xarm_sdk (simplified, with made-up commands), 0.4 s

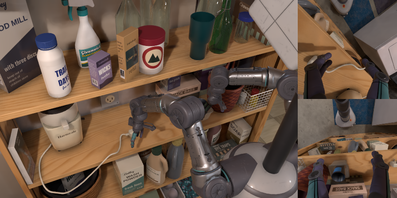R 275 18 184, 0 0 -100, 0 100 0, 83, tips 0 -50 96, 8 49 97, -8 49 97. L 348 304 78, -8 16 -98, -71 69 17, 55, tips 0 33 97, 8 -34 97, -8 -33 97. Camera -321 538 927, 69 -30 -67, -39 -92 0
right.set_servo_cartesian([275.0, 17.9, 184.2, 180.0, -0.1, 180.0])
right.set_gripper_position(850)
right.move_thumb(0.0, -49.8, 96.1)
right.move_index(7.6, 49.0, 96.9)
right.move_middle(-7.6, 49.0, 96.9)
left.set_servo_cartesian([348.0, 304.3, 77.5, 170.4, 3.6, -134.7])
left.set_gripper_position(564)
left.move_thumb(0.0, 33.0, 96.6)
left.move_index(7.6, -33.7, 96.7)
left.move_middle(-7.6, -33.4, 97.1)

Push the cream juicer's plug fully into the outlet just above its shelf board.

right.set_servo_cartesian([274.8, 18.1, 184.1, 180.0, 0.0, 180.0])
left.set_servo_cartesian([423.3, 283.4, 61.6, 165.9, -4.2, -173.3])
left.set_gripper_position(615)
left.move_thumb(0.0, 36.0, 96.6)
left.move_index(7.6, -34.7, 96.6)
left.move_middle(-7.6, -34.6, 96.7)
